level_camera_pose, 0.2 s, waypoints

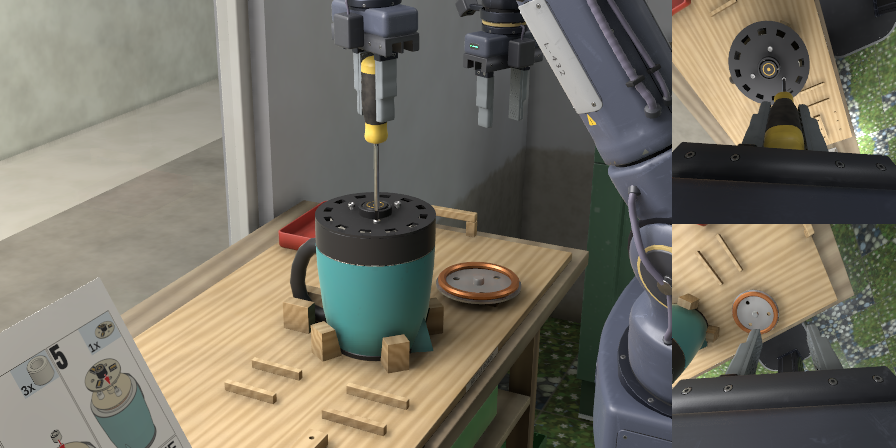R 229 399 1390, 0 100 0, 81 0 59, 50. L 40 315 1138, 2 100 1, 53 0 -85, 29. Base. Camera 652, -1 38 93, 100 2 0
R557600597500600500581500559050 L510579535502600501553500415029 B500500500

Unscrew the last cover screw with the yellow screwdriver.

L510580534500600501588500453000
